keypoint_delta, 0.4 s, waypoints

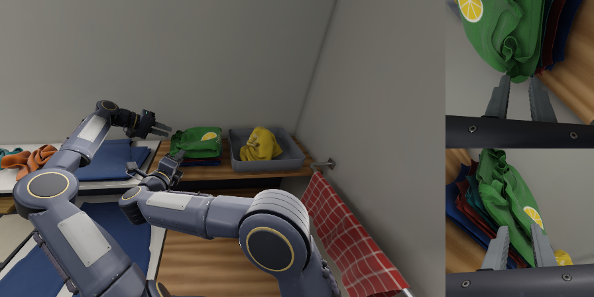R -149 358 449, 22 11 97, 39 -92 1, 25. L -245 353 619, 74 55 38, -59 81 -3, 22. Base. Head 17 36. Camera 1623, 0 58 81, 100 0 0

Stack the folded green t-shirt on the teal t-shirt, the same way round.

R552482461479511500502514500 L468486485497504501503496500 B500500500
